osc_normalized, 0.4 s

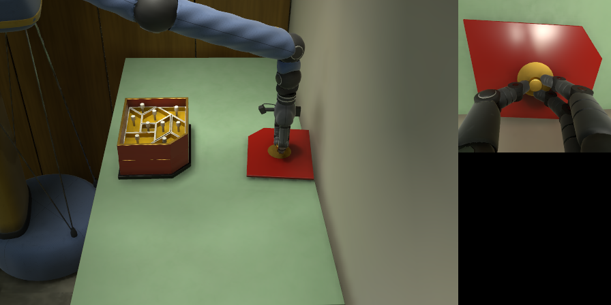R 908 -552 845, 0 0 -100, 29 96 0, 11, tips 0 -20 176, 15 20 178, -15 9 176. Base. Camera 394 -1911 1955, 19 76 -62, 97 -22 2

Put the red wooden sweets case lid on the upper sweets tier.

[-0.011, -0.005, 0.020, 0.000, 0.000, 0.000, 1.00, 0.000, 0.013, -0.013, 0.000, -0.018, -0.012, 0.000, 0.000, 0.001, 0.000, 0.000, 0.000]
